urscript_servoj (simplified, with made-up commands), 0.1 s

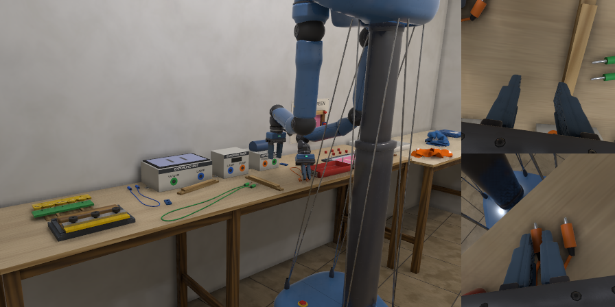R joints -16 -1 71 26 -93 46, 277 -58 818, -47 33 -82, 57 82 0, 13. L joints -25 -5 104 -2 -100 21, 372 85 932, 0 3 -100, 7 100 3, 43. Torso joints 845. Base. Camera -926 1380 1371, 77 -60 -23, -61 -79 1
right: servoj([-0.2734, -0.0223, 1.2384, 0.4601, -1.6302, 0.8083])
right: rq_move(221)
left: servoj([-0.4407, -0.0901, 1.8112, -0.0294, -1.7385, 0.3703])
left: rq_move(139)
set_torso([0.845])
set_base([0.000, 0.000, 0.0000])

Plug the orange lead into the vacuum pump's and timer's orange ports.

right: servoj([-0.2549, -0.0569, 1.3310, 0.4507, -1.6735, 0.7850])
right: rq_move(255)
left: servoj([-0.4729, -0.0710, 1.7914, -0.0322, -1.7682, 0.3619])
set_base([0.000, 0.000, 0.0002])
